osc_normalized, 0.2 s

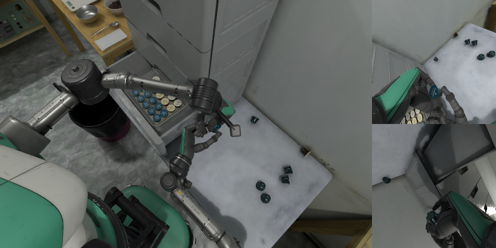R 503 -100 229, 86 -46 24, 52 80 -30, 22, tips 15 21 124, 15 73 125, 6 43 73, -10 39 64, -21 39 59. L 509 -101 242, -23 9 -97, -93 29 25, 13, tips 15 -27 124, 15 -67 125, 6 -44 64, -10 -41 57, -22 -41 52. Base. Camera 235 -205 850, 33 28 -90, 60 -80 -3

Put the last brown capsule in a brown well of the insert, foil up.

[-0.020, 0.013, -0.009, 0.000, 0.000, 0.000, 0.54, 0.000, 0.000, 0.000, 0.000, 0.000, 0.000, 0.000, 0.000, 0.000, 0.000, 0.000, 0.000, 0.000, 0.000, 0.000, 0.006, -0.005, 0.023, 0.000, 0.000, 0.000, 1.00, 0.000, 0.000, 0.000, 0.000, 0.000, 0.000, 0.000, 0.000, 0.000, 0.000, 0.000, 0.000, 0.000, 0.000, 0.000, 0.000, 0.000, 0.000]
